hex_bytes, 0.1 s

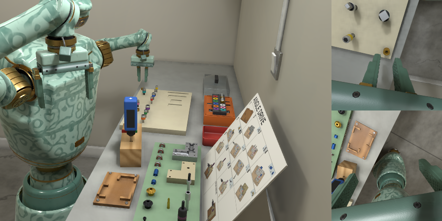R -235 319 781, 0 100 0, -83 0 -56, 110. L -96 551 1638, 1 100 0, -99 1 11, 24. Base. Camera 631, 2 40 92, 100 -4 0

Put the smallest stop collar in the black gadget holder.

8008008008008008000008067FE80C800800800C8C800800800
